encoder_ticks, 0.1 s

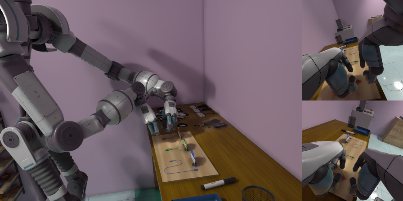R joints 31 4 -55 95 -13 -115 131, 555 72 53, 26 15 -95, 20 -97 -10, 11, tips 24 36 133, 26 80 135, 9 54 93. L joints 48 39 -61 83 101 -54 -48, 602 85 53, -24 -26 -94, -34 92 -17, 5, tips 24 -40 134, 27 -76 135, 9 -54 93. Torso joints 564. Base. Camera 620 -942 535, -8 96 -28, 100 6 -8
2398,2098,1421,3134,1895,743,3536,11,24,36,133,26,80,135,9,54,93,2594,2491,1356,2987,3201,1429,1504,5,24,-40,134,27,-76,135,9,-54,93,564,0,0,2048

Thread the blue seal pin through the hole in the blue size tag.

2397,2100,1422,3135,1897,744,3536,11,24,36,134,26,80,135,9,54,93,2595,2490,1355,2987,3199,1430,1507,5,24,-40,134,27,-77,136,9,-55,92,564,3,-21,2048
